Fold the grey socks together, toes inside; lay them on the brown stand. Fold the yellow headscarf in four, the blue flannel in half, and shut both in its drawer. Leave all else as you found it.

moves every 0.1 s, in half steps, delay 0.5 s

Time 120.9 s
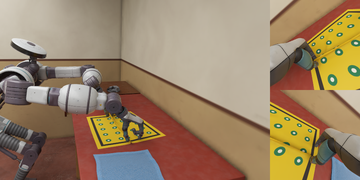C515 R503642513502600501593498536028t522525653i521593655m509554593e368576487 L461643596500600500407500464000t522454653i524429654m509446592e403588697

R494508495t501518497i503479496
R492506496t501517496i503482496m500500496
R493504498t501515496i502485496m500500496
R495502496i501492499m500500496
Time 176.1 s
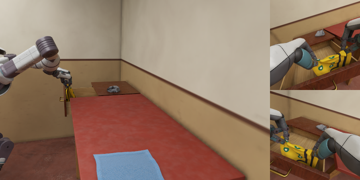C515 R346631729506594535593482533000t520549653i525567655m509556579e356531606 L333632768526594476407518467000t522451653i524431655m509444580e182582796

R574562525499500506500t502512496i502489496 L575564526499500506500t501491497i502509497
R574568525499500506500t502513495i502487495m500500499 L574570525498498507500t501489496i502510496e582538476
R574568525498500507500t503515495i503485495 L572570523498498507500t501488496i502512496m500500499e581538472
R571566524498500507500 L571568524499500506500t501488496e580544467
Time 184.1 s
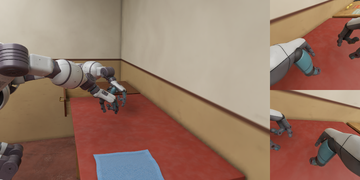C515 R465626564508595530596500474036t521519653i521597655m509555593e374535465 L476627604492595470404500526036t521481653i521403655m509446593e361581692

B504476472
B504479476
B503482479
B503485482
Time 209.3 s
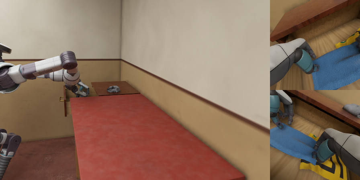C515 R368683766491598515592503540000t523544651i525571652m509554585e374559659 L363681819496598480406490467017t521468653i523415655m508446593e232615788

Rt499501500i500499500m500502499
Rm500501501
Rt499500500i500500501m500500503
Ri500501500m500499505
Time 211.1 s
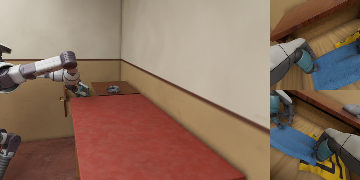C515 R368683767491598515592503540002t522541653i524573655m509554590e374559659 L363681819496598480406490467017t521468653i523415655m508446593e232615788

R500502500t500495501i499506501
Rt500494501i499509501
R500504500t500498500i499507501
Rt500497500i498510500
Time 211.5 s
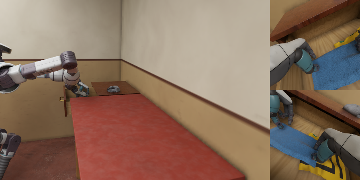C515 R368683766491598515592503540011t522536653i523580654m509554593e374559659 L363681819496598480406490467017t521468653i523415655m508446593e232615788

Rt500501500i499505500
R503502500t500497500i499507500
Rt500496500i499506500
hold
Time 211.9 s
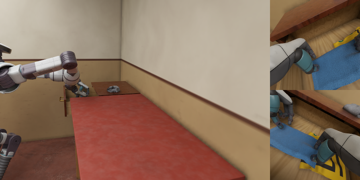C515 R368683766491598515592503540020t521530654i523585655m509554593e374559659 L363681819496598480406490467017t521468653i523415655m508446593e232615788

hold
Ri499502500
Rt500504500i500499500
Rt501507499i501494499m500500498
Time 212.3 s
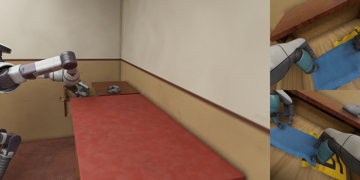C515 R368683766491598515592502540024t521529654i522592655m509554593e374560659 L363681819496598480406490467017t521468653i523415655m508446593e232615788

R499496498t501512498i502489499m500499496 L498494501t500503500i500498500
R494474499t501518496i502482497 L494472499t500504500i500496500
R490448497t501520495i502480496m500500496 L490446497t500497500i500503500e482466519
R486430495t499490502i499504502m500500499e489458476 L485430494502498499500t500495500i500505500e474458525
R482422493i498511503m500500503 L480428493502498499500e462460526
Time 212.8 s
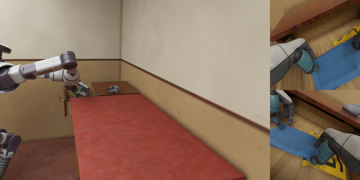C515 R369683766491598515592502540029t521525653i521595655m509554593e374560659 L363681819496598480406490467017t521468653i523415655m508446593e232615788

R478410494m500500503 L472426489504498495500t500496500i501505500e448460534
R481424494m500500503 L472440493504498495500t500496500i501505500
R489460496m500501502 L485466496i501505500
Lt500496500i500505500
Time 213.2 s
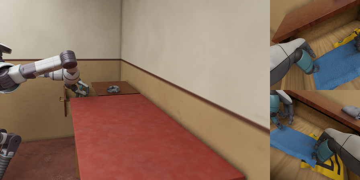C515 R368678766491598515592503540001t523544650i524577652m509554588e373557657 L362676819496598480406490467020t521470653i523413655m508446593e230612790

R503506500 Lt500496500i500505500
Lt500496500i500505500
Lt500496500i501505500
Lt500496500i501505500
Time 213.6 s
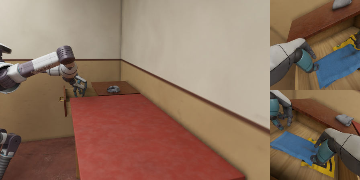C515 R364661765491598515592502540022t521528653i522588655m509554591e371548650 L357661818500599483406494465010t521464653i524421655m508446593e221604796

Lt500496500i501505500
Lt500496500i501505500
Lt499496500i500504500
R497494500 L496494498t500496500
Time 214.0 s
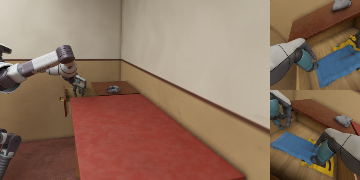C515 R364661765491598515592503540024t521527653i522588655m509554592e371547650 L357661817500599483406494465003t522459653i524427655m508446593e221604796

R493484500 L492488499t500495500
R493484500 L492488499t500498499i500503499
R494490499 L494492499502500499500t500494498i501507498m500500498
R489466496 L486472495502498496500t500496499i501505499m500501496
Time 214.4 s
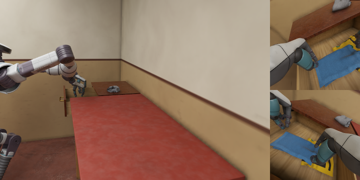C515 R363660765491598515592503540024t521527653i522588655m509554592e370547650 L357661817500599483406494465000t522455653i525433655m508446593e221604796

R480424493 L473442490505498494500
R470392487 L460418483507496490500t500497499m500500496e436456528
R464388479 L457418472507496490500t500497499i500501500m500499498e434454525
R470404467499500498500 L456430458509496488500m500499500e432460523
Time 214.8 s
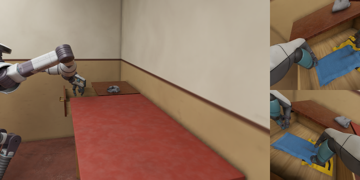C515 R362658765491598515592503540024t521527653i522588655m509554592e370546650 L356659817500599483406494465000t521451654i525434655m508446593e219603797

R476422455496500498500 L457444440509494486500t500496499i500502500m500500502e428468521
R482440446493502498500 L456464418512492483500t501495499i501504499m500500501e429480518
R483452440493502498500 L458478401513492480500m500500498e438492514
R485464436493502498500 L459494391514494479500t500497499i500502499e450508510
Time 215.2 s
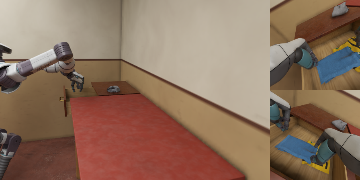C515 R359645763491598515592503540024t521527653i522588655m509554592e368540644 L352649815504599486407499464000t521452654i525436655m508447589e211598801

R490472433493504498500 L460500390513494480500m500500499e463520508
R492476429492504496500 L463504390514492482500t500498499i500501500m500500501e481528504
R490476430492504496500 L463504390514492482500t500498499i500498500m500500503e496534501
R490474430492502496500 L463502390516492481500t500497499m500500503e506538498
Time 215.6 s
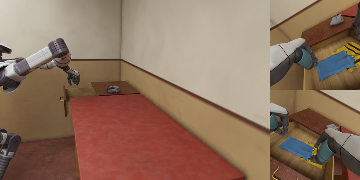C515 R353628754492599514592502540024t521527653i522588655m509554592e365534632 L343637804515599495409512460000t521452653i525435655m508446589e196591806

R489474428492502499500 L463502390516492481500i500499500e515540496
R489474428492504499500 L463502390513492480500i500499500e531540492
R490474430492504496500 L465504389513492480500e544538489
R491476432492504496500 L464512392514490482500e560544483
